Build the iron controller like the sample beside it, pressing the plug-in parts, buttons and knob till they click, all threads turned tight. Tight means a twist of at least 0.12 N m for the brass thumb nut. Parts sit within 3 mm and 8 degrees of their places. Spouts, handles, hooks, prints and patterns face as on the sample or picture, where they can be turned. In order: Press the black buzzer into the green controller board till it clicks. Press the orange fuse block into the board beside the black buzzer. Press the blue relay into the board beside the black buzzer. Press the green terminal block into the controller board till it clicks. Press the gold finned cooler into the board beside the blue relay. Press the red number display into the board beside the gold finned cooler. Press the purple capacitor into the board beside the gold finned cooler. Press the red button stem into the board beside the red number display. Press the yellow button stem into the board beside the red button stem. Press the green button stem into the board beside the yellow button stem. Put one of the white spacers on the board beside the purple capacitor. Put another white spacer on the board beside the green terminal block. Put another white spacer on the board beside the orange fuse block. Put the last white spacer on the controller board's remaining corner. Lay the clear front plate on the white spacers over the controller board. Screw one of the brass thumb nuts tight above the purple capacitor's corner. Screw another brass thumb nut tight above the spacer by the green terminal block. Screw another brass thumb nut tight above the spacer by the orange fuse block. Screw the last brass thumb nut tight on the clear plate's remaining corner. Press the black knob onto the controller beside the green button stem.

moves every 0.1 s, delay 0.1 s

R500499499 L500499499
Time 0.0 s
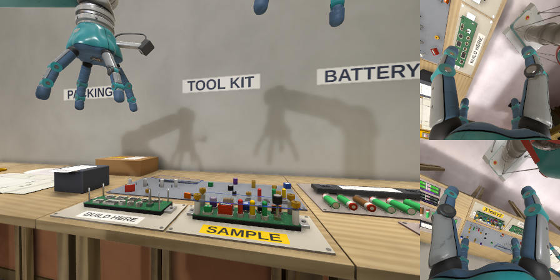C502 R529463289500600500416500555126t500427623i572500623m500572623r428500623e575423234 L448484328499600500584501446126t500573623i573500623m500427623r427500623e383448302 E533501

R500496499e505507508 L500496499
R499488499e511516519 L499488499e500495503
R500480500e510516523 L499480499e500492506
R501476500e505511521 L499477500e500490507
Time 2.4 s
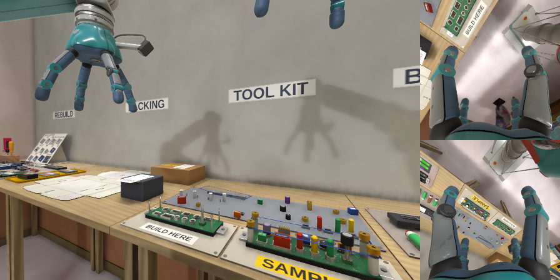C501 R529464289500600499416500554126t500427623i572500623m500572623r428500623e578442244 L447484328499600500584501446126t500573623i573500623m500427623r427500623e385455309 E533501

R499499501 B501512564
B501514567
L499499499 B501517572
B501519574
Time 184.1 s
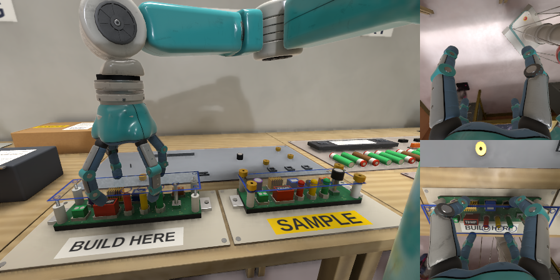C517 R469538310500600500580500440087t500448624i550500623m500549623r452500623e532474345 L389477194500600499569501572126t500573623i573500623m500427623r427500623e397449127 E454517

R501503500m502491500
R500503500m502491500
R500503500m502491500
Rm502490500
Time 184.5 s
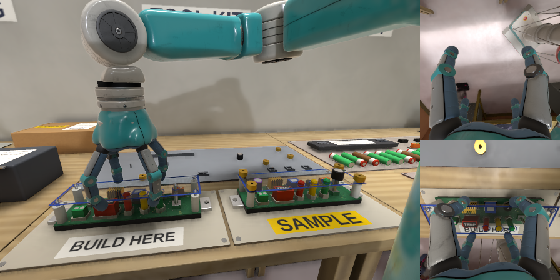C517 R469540310500600500580500440087t500448624i550500623m500549623r452500623e532475345 L389477194500600499569501572126t500573623i573500623m500427623r427500623e397449127 E454517

Rt500503500m502490500
Rm502490500
Rm502491499
Ri492500500m502493500r506500500
Rt500501500i497500500m501498500r502500500
Rt500499500i501500500m500501500r499500500
Rt500498500i502500500m500502500r498500500
Rt500496500i503500500m500503500r497500500
Rt500495500i504500500m500504500r496500500
Rt500494500i507500500m500508500r491500500
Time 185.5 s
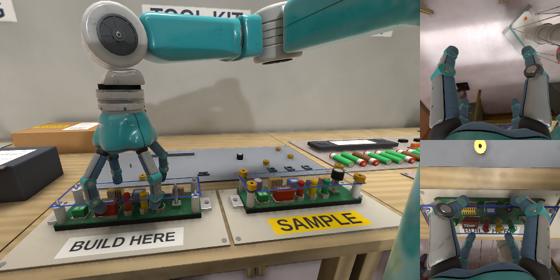C517 R469540310500600500580500440093t500445624i553500623m500551624r449500623e532476345 L389477194500600499569501572126t500573623i573500623m500427623r427500623e397449127 E454517

Rt500497500i505500500r493500500
hold
hold
R501498499
R500492500
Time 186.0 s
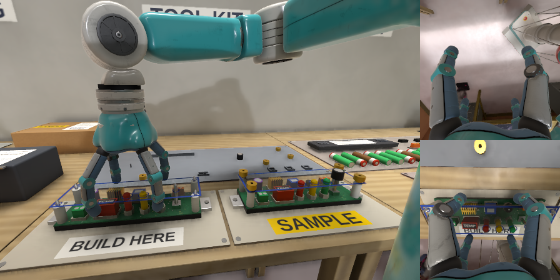C517 R469540310500600500580500440104t500441624i558500623m500558624r442500623e532476345 L389477194500600499569501572126t500573623i573500623m500427623r427500623e397449127 E454517

R500486503
R497484514500499500500
R493486526500497500500t500504500i496500500m500497500r503500500
R491491537500496500500t500512500i488500500m500489500r511500500
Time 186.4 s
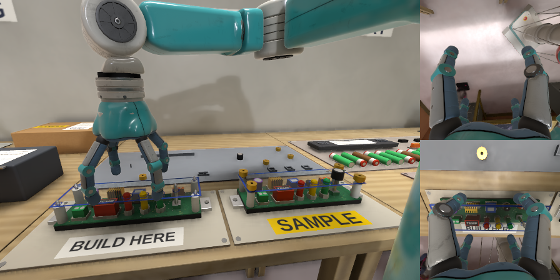C517 R468536313500600500580500441104t500441624i558500623m500559624r442500623e533473345 L389477194500600499569501572126t500573623i573500623m500427623r427500623e397449127 E454517

R489495543500495500500r511500500
R490500541500495500500t500509499i488500500m500489500r511500500
R491504534500497500500t500504499i488500500m500489500r511500500
R494507521t500503500i488500500m500489500r512500500
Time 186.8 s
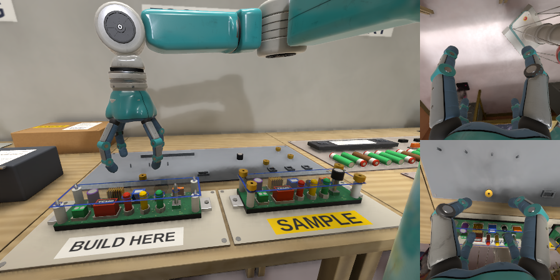C517 R463534330500600500584500446083t500452624i547500623m500549624r452500623e534473345 L389477194500600499569501572126t500573623i573500623m500427623r427500623e397449127 E454517

R498509510t500504500i488500500m500488500r512500500
R500506504t500506500i488500500m500488500r512500500
Rt500511500i488500500m500487500r512500500
Rt500512500i488500500m500487500r513500500
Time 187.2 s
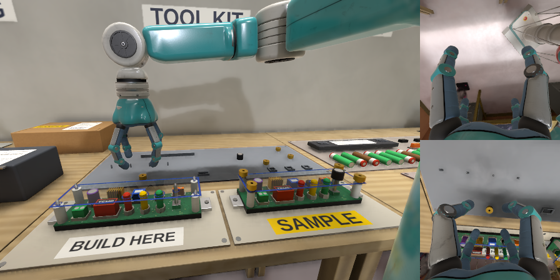C517 R462538336500600500585500447066t500457623i534500623m500536624r465500624e534475345 L389477194500600499569501572126t500573623i573500623m500427623r427500623e397449127 E454517

Rt500512500i492500500m500488500r511500500
R501498499500499500500t500513500i494500500m500493500r506500500
Rt500508500i498500499m500497499r502500499
Rt500504498i491500497m500492497r508500497
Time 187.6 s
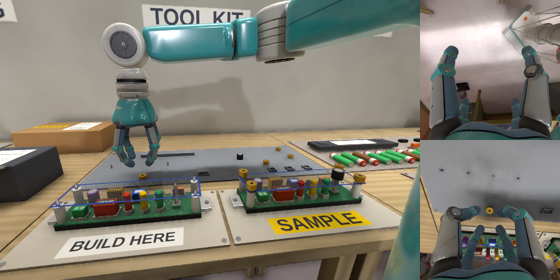C517 R462538336500600500585500447039t500471623i524500623m500523624r477500624e534475345 L389477194500600499569501572126t500573623i573500623m500427623r427500623e397449127 E454517

Rt500503500i498500500m500498500r502500500
Rt500503499i497500499m500496499r503500499
Rt500506499i495500498m500494498r505500498
Rt500502500i501500500m500501500r499500500
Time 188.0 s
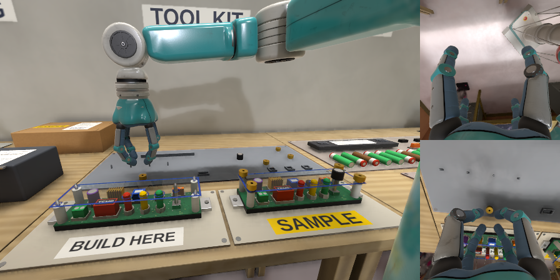C517 R462537336500600500585500448029t500477623i519500622m500519623r481500623e534475345 L389477194500600499569501572126t500573623i573500623m500427623r427500623e397449127 E454517

Rt500501500i498500500m500498500r502500500
R500502500t500500501i504500502m500504502r497500502
R500509500t500502499i498500499m500498499r503500499
R500516500t500500501i502500501m500503501r498500501
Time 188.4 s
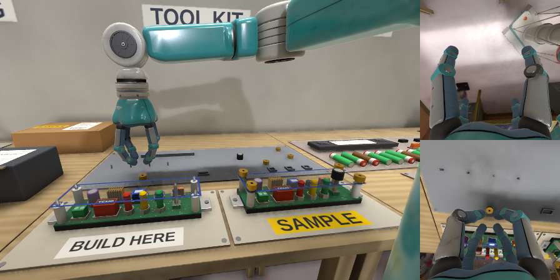C517 R462538336500600500585500448025t500479623i518500622m500517622r482500622e533475345 L389477194500600499569501572126t500573623i573500623m500427623r427500623e397449127 E454517

R500520500i502500501
R500518500t500507501i494500501m500497501r506500501
R500513499t500510500i491500500r509500500
R500507499t500506500i495500500m500495500r505500500
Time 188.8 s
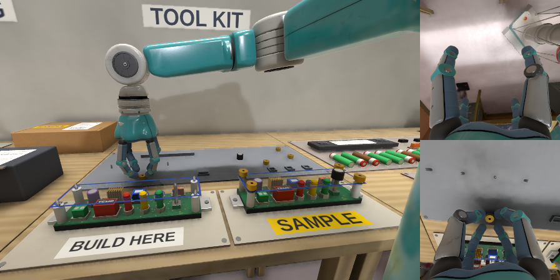C517 R462546336500600500585499448025t500481623i519500623m500519623r481500623e533480345 L389477194500600499569501572126t500573623i573500623m500427623r427500623e397449127 E454517

Rt500505500i495500500m500494500r505500500
Rt500500499i501500500m500494500r500500499
Rt500504498i494500497m500495497r506500497
Rt500510494i485500492m500486492r515500492
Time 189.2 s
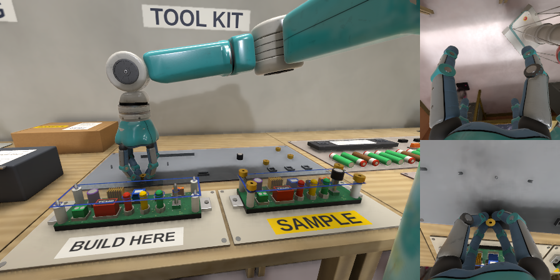C517 R461548336500600500585500448014t500487624i514500624m500514624r487500624e533481345 L389477194500600499569501572126t500573623i573500623m500427623r427500623e397449127 E454517

Rt500516491i477500486m500479486r522500486
Rt500517490i477500485m500478485r524500485
Rr523500485
hold
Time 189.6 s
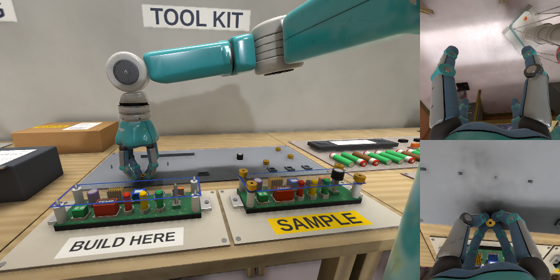C517 R461548336500600500585500448010t500489623i512500622m500513622r488500622e533481345 L389477194500600499569501572126t500573623i573500623m500427623r427500623e397449127 E454517

Rm500479487
hold
hold
R501492500
R500485500
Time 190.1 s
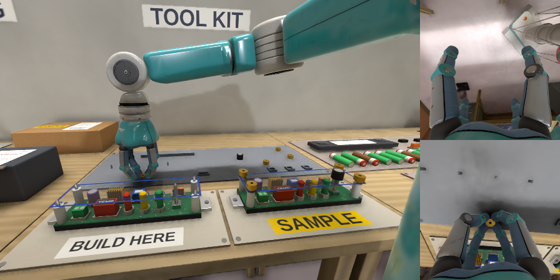C517 R462548336500600500585500448010t500489623i512500622m500512622r489500622e533481345 L389477194500600499569501572126t500573623i573500623m500427623r427500623e397449127 E454517

R498476497501498501500e498486500
R495471492501493500500e495483499
R488472482500487500500e488487497
R480478472500481500500e477493493
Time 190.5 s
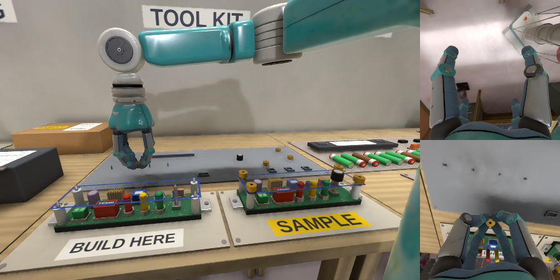C517 R460538334500600500589500454010t500489623i512500622m500512622r489500622e532476345 L389478194500600499569501572126t500573623i573500623m500427623r427500623e397448127 E454517

R475485467500478500500e472496490
R474493465500479500500e469499487
R477499467500484500500i478499486r522499486e469501486
R480501472500489500500
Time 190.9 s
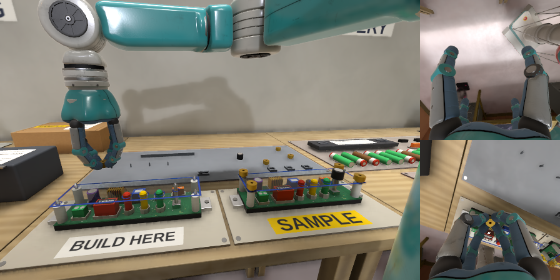C517 R449533320500600500599500483010t500489623i512500622m500512622r489500622e520474341 L389477194500600499569501572126t500573623i573500623m500427623r427500623e397449127 E454517

R486504481500494500500
R492503489i478499486r522499486
R497502495i478499486r522499486
Ri478499486r522499486
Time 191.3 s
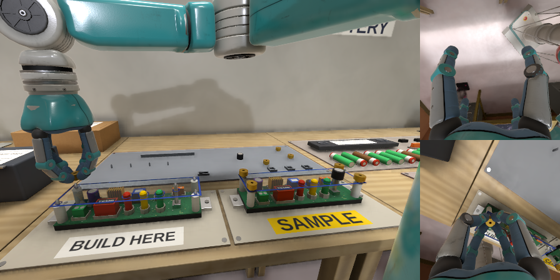C517 R443535312500600500600500491010t500489623i512500622m500512622r489500622e512474336 L389477194500600499569501572126t500573623i573500623m500427623r427500623e397449127 E454517

Ri478499486r522499486
Ri478498486r522498486
Ri478498486r522498486
Ri478498486r522498486
Ri478498486r522498486
Ri478498486r522498486
Ri478498486r522498486
Ri478498486r522498486
Ri478498486r522498486
Ri478498486r522498486
R500499500i478498486r522498486
R500500500i478498486r522498486
R500502499i478498486r522498486
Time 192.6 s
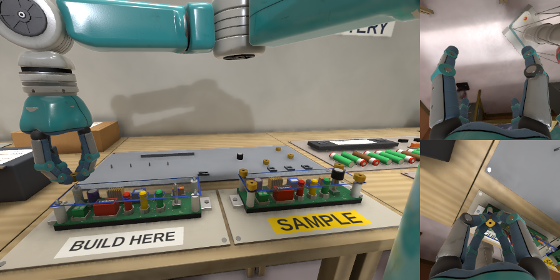C517 R443535313500600500600500491010t500489623i512500622m500512622r489500622e512475336 L389477194500600499569501572126t500573623i573500623m500427623r427500623e397449127 E454517

R500502499i478498486r522498486
R500502500i478498486r522498486
R501502500i478498486r522498486
R501501499i478497486r522497486
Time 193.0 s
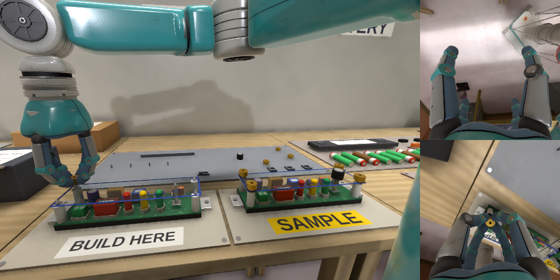C517 R443536313500600500600500491010t500489623i512500622m500512622r489500622e512476336 L389477194500600499569501572126t500573623i573500623m500427623r427500623e397449127 E454517

R501501500t500516490i478497486r522497486
Ri478497486r522497486
Ri478497486r522497486
R501499500i478497486r522497486
Ri478497486m500480487r522497486
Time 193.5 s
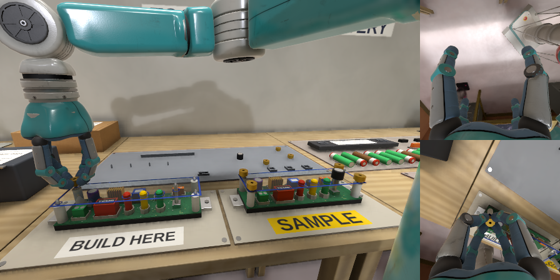C517 R443537312500600500600500491010t500489623i512500622m500512622r488500622e512476336 L389477194500600499569501572126t500573623i573500623m500427623r427500623e397449127 E454517

R501499500500504500500i478497486r522497486
R501498501500524500500i478497486r522497486
R501498501500546500500i478497486r522497486
R501498501500557500500i478497486r522497486e500499500
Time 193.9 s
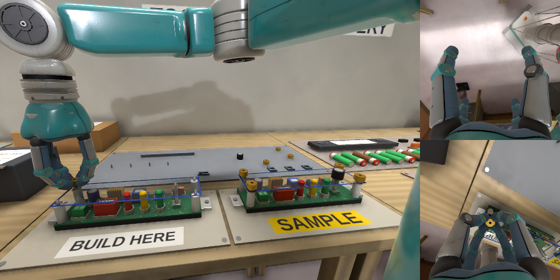C517 R443537312500600500597500476010t500489622i512500622m500512622r488500622e512476336 L389477194500600499569501572126t500573623i573500623m500427623r427500623e397449127 E454517

R501498501500559500500i478497486r522497486
R501498501500559500500i478497486r522497486
R501498501499559500500i478497486m500479487r523497486
R501498501499559500500i478497486r523497486e499498500
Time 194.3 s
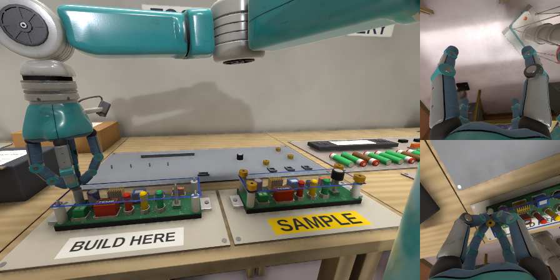C517 R443537313500600500545500411010t500489622i512500622m500513622r488500622e512477336 L389477194500600499569501572126t500573623i573500623m500427623r427500623e397449127 E454517

R501498501500559500500i478497486r522497486
R501498501500558500500i478497486r523497485
R501498501500558500500i478497485r523497485
R501498501500559500500i478497485r522497485
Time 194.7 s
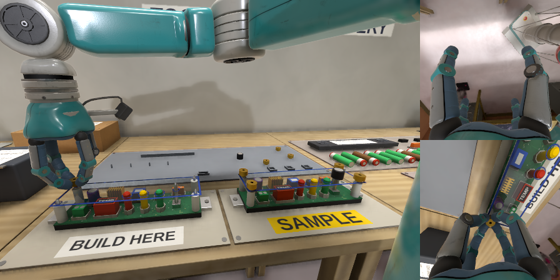C517 R443537313500600500460500408010t500489622i512500622m500513622r489500623e512476336 L389477194500600499569501572126t500573623i573500623m500427623r427500623e397449127 E454517

R501498500500559500500i478497485r522497485e500498500
R501498500500558500500i478497485r522497485
R501498500500558500500i478497486r522497486
R501498500500558500500i477497486r522497486
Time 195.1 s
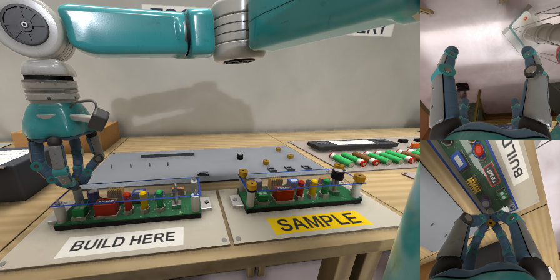C517 R443537313500600500404500472010t500489622i512500622m500513622r489500622e512477336 L389477194500600499570501572126t500573623i573500623m500427623r427500623e397449127 E454517

R501498500500558501500i477497485r522497486e502499501
R501498500500559501500i477497485r522497486
R501498500500559500500i477497485r522497486
R501498500499558500500i477497485r522497486
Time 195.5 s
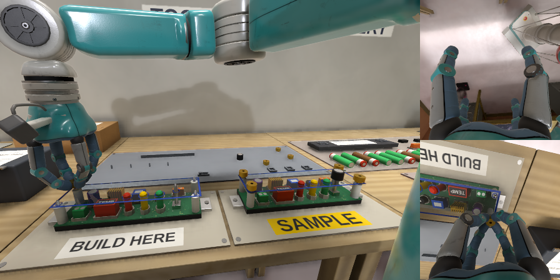C517 R443538312500600500417500557010t500489622i512500622m500513622r489500622e512477336 L389478194500600499569501572126t500573623i573500623m500427623r427500623e397449127 E454517

R501498501499558500500i477497485r522496486e499499500
R501497501500558500500i477496485r522496486
R501497500500559500500t500512493i482498489m500484490r517498490
R501498501500559500500t500504498i494499497m500494497r506499497
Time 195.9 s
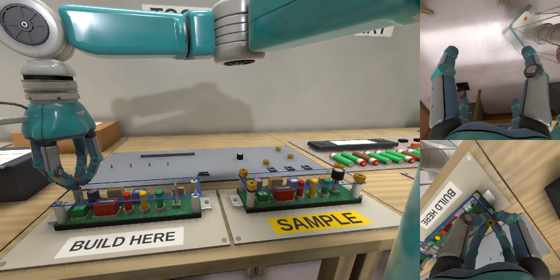C517 R443537312500600500490500600010t500489622i512500622m500513622r489500622e512477336 L389477194500600499569501572126t500573623i573500623m500427623r427500623e397449127 E454517

R501498501500554500500t500499500i501500500m500501500r499500500
R501498500500534500500t500498500i502500500m500503500r498500500
Rt500498500i503500500m500504500r497500500
R501498500500502500500t500497500i504500500m500504500r496500500
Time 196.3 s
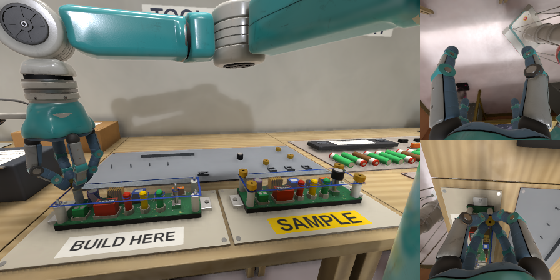C517 R443537312500600500559500581014t500487623i514500623m500514623r487500623e512478336 L389477194500600499569501572126t500573623i573500623m500427623r427500623e397449127 E454517

R500498500501496500500t500495499i505500500r495500500
R500497500501475500500t500495499i503500500m500503500e500495500
R500496500500453500500t500497500m500502500
R501496500500443500500
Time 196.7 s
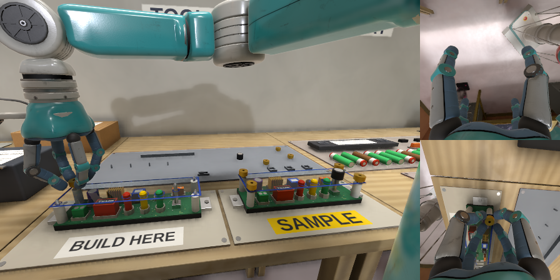C517 R443537313500600500547500588023t500482622i518500623m500518623r483500623e512478336 L389477194500600499569501572126t500573623i573500623m500427623r427500623e397449127 E454517

R501497499500441500500
R500497499500441500500e500497500
R500498499500441500500
R501499500501441500500
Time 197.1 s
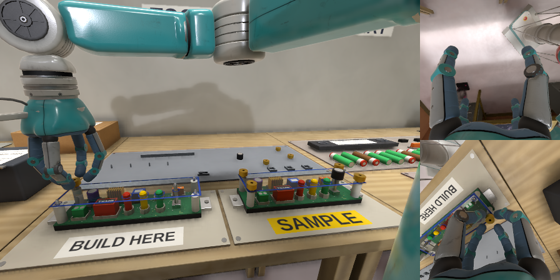C517 R443536313500600500463500593025t500481623i519500623m500519623r481500623e512477336 L389477194500600499569501572126t500573623i573500623m500427623r427500623e397449127 E454517

R501499500501440500500
R500498500500440500500e500498500
R500499499500441500500
R501499499501441500500
